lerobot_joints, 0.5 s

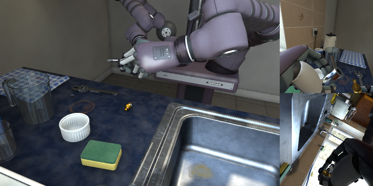R joints 75 32 90 139 -5 -25 -129, 606 -150 165, 98 -5 -20, 6 100 3, 3, tips 15 28 139, 14 55 140, 7 38 65, -10 37 57, -23 35 52. L joints 5 65 64 47 -16 62 -14, 695 -121 209, -41 -59 -69, -64 73 -24, 25, tips 15 -21 139, 24 -61 141, 7 -61 140, -9 -37 58, -23 -35 52. Torso joints 500. Camera 1180 80 433, -81 -31 -50, -37 93 1
{"right_j1.pos": 75.1, "right_j2.pos": 32.1, "right_j3.pos": 90.3, "right_j4.pos": 138.8, "right_j5.pos": -5.2, "right_j6.pos": -24.8, "right_j7.pos": -129.4, "right_grip.pos": 3, "right_thumb_x.pos": 15.1, "right_thumb_y.pos": 28.2, "right_thumb_z.pos": 138.9, "right_index_x.pos": 14.1, "right_index_y.pos": 54.7, "right_index_z.pos": 140.1, "right_middle_x.pos": 6.9, "right_middle_y.pos": 37.8, "right_middle_z.pos": 65.3, "right_ring_x.pos": -9.6, "right_ring_y.pos": 36.5, "right_ring_z.pos": 57.2, "right_little_x.pos": -22.5, "right_little_y.pos": 35.2, "right_little_z.pos": 52.3, "left_j1.pos": 4.9, "left_j2.pos": 65.3, "left_j3.pos": 63.7, "left_j4.pos": 46.5, "left_j5.pos": -16.2, "left_j6.pos": 62.1, "left_j7.pos": -13.6, "left_grip.pos": 22, "left_thumb_x.pos": 15.1, "left_thumb_y.pos": -21.2, "left_thumb_z.pos": 139.5, "left_index_x.pos": 23.8, "left_index_y.pos": -60.6, "left_index_z.pos": 140.9, "left_middle_x.pos": 6.8, "left_middle_y.pos": -61.1, "left_middle_z.pos": 140.1, "left_ring_x.pos": -8.9, "left_ring_y.pos": -36.6, "left_ring_z.pos": 57.9, "left_little_x.pos": -23.4, "left_little_y.pos": -35.4, "left_little_z.pos": 51.8, "t1.pos": 500.1}

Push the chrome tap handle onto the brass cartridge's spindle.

{"right_j1.pos": 76.0, "right_j2.pos": 49.7, "right_j3.pos": 87.8, "right_j4.pos": 140.2, "right_j5.pos": -29.7, "right_j6.pos": -32.6, "right_j7.pos": -140.7, "right_grip.pos": 0, "right_thumb_x.pos": 15.1, "right_thumb_y.pos": 50.2, "right_thumb_z.pos": 131.9, "right_index_x.pos": 18.2, "right_index_y.pos": 32.4, "right_index_z.pos": 129.9, "right_middle_x.pos": 6.9, "right_middle_y.pos": 37.9, "right_middle_z.pos": 65.3, "right_ring_x.pos": -9.7, "right_ring_y.pos": 36.6, "right_ring_z.pos": 57.2, "right_little_x.pos": -22.5, "right_little_y.pos": 34.8, "right_little_z.pos": 52.7, "left_j1.pos": 13.2, "left_j2.pos": 57.2, "left_j3.pos": 63.9, "left_j4.pos": 61.9, "left_j5.pos": -2.5, "left_j6.pos": 50.6, "left_j7.pos": 6.1, "left_grip.pos": 9, "left_thumb_x.pos": 17.2, "left_thumb_y.pos": -44.9, "left_thumb_z.pos": 133.4, "left_index_x.pos": 21.8, "left_index_y.pos": -48.2, "left_index_z.pos": 136.6, "left_middle_x.pos": 6.2, "left_middle_y.pos": -50.6, "left_middle_z.pos": 135.9, "left_ring_x.pos": -8.9, "left_ring_y.pos": -36.7, "left_ring_z.pos": 57.9, "left_little_x.pos": -23.2, "left_little_y.pos": -34.9, "left_little_z.pos": 52.2, "t1.pos": 499.9}
